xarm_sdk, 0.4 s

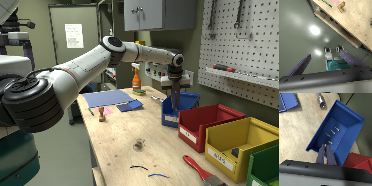R 672 -418 102, 29 -1 -96, 29 -95 10, 9. L 301 150 294, 0 0 -100, 0 -100 0, 128. Camera -202 -572 442, 89 35 -29, 37 -93 -1
right.set_servo_cartesian([671.7, -418.5, 101.8, 174.2, -16.1, 18.7])
right.set_gripper_position(60)
left.set_servo_cartesian([300.9, 149.8, 294.3, 179.9, 0.0, 0.1])
left.set_gripper_position(850)

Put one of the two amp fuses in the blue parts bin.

right.set_servo_cartesian([683.1, -403.1, 34.8, 176.3, -18.6, 15.2])
right.set_gripper_position(47)
left.set_servo_cartesian([301.0, 149.6, 294.3, 179.9, 0.0, 0.1])
